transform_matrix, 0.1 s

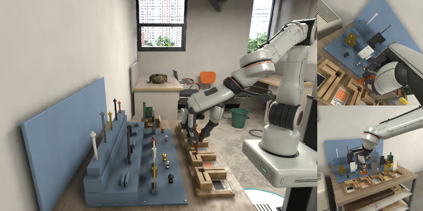R 521 219 69, 10 -18 -98, 100 1 10, 0, tips 22 56 176, 34 74 178, 10 75 177, -14 61 79, -31 60 72. Base. Camera 675 801 359, -3 -96 -29, -100 4 0
matrix: 0.004 0.995 0.100 0.521 0.984 0.014 -0.180 0.219 -0.181 0.099 -0.979 0.069; gripper: 0.000; thumb: 0.022 0.056 0.176; index: 0.034 0.074 0.178; middle: 0.010 0.075 0.177; ring: -0.014 0.061 0.079; little: -0.031 0.060 0.072
base: 0.000 0.000 0.000

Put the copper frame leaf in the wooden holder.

matrix: 0.002 0.996 0.094 0.521 0.984 0.015 -0.177 0.219 -0.177 0.093 -0.980 0.061; gripper: 0.001; thumb: 0.024 0.077 0.168; index: 0.031 0.062 0.173; middle: 0.008 0.065 0.172; little: -0.030 0.059 0.073
